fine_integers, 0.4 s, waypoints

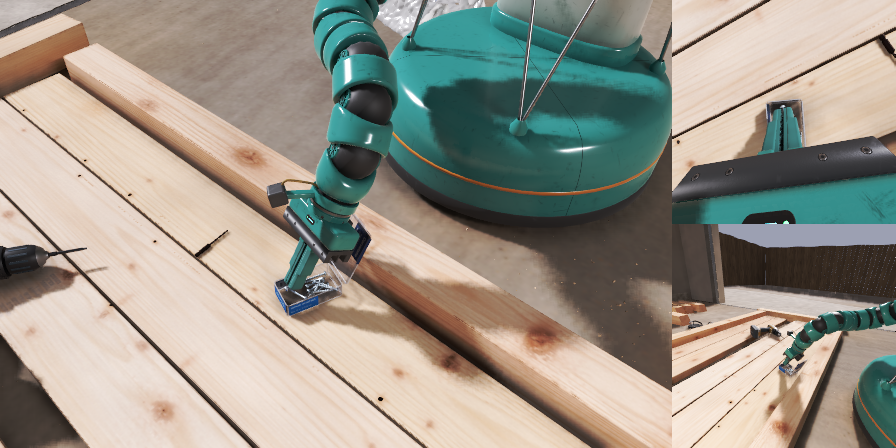R 609 -6 83, 48 -11 -87, -22 -97 0, 2. Camera 975 429 749, -52 -49 -70, -69 73 -1
60903,-564,8280,29674,-3371,7754,225

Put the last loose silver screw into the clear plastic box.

60811,-581,6664,29692,-3369,7739,1325
